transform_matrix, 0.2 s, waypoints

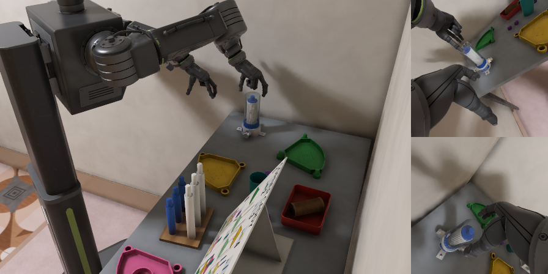R 596 -83 176, 0 0 -100, 49 -87 0, 74, tips 12 -3 104, 20 82 105, 5 85 106, -8 34 53, -18 33 49. L 483 80 132, 0 0 -100, -64 77 0, 81, tips 13 11 103, 20 -88 105, 5 -90 105, -9 -34 55, -19 -34 49. Base. Camera -228 -1019 810, 46 69 -55, 82 -57 -3
right matrix: 0.873 0.487 0.003 0.596 0.487 -0.873 0.001 -0.083 0.003 0.001 -1.000 0.176; gripper: 0.074; thumb: 0.012 -0.003 0.104; index: 0.020 0.082 0.105; middle: 0.005 0.085 0.106; ring: -0.008 0.034 0.053; little: -0.018 0.033 0.049
left matrix: -0.771 -0.636 0.002 0.483 -0.636 0.771 -0.002 0.080 0.000 -0.003 -1.000 0.132; gripper: 0.081; thumb: 0.013 0.011 0.103; index: 0.020 -0.088 0.105; middle: 0.005 -0.090 0.105; ring: -0.009 -0.034 0.055; little: -0.019 -0.034 0.049
base: 0.000 0.000 0.000

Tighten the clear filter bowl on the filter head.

right matrix: 0.802 0.597 0.001 0.575 0.597 -0.802 0.000 -0.094 0.001 0.001 -1.000 0.233; gripper: 0.072; index: 0.020 0.081 0.105; middle: 0.005 0.082 0.106; ring: -0.008 0.034 0.055
left matrix: -0.771 -0.636 0.003 0.482 -0.636 0.771 0.000 0.080 -0.002 -0.002 -1.000 0.132; thumb: 0.013 0.011 0.104; index: 0.020 -0.089 0.105; middle: 0.005 -0.089 0.106; little: -0.018 -0.033 0.048
